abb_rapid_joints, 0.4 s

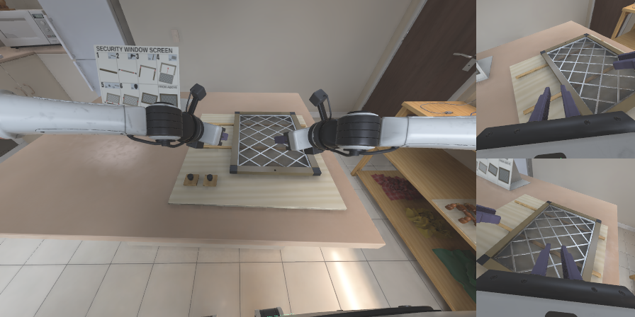R joints 108 58 -116 124 -138 50 74, 565 -195 982, 75 19 -63, 25 -97 0, 27. L joints 106 30 -112 107 -131 46 73, 596 16 986, 68 -35 -64, -47 -88 -1, 27. Torso joints 344. Base. Head -5 45. Camera 151 -7 1316, 70 -6 -71, -9 -100 0
T_ROB_R: MoveAbsJ [108.4,58.1,-116.1,124.1,-138.0,50.2,73.8], vmax, fine, tool0;
T_ROB_R: g_MoveTo 27.1;
T_ROB_L: MoveAbsJ [105.5,29.7,-111.6,107.3,-131.3,46.0,73.2], vmax, fine, tool0;
T_ROB_L: g_MoveTo 27.0;
Set_torso [344.3];
Set_base [0.0,0.0,0.0];
Set_head [-5.0,45.0];

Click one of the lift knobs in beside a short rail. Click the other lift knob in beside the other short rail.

T_ROB_R: MoveAbsJ [107.2,53.5,-115.0,129.8,-138.8,45.8,71.2], vmax, fine, tool0;
T_ROB_L: MoveAbsJ [113.9,46.5,-122.2,116.5,-114.2,25.8,42.0], vmax, fine, tool0;
Set_head [-4.8,45.0];
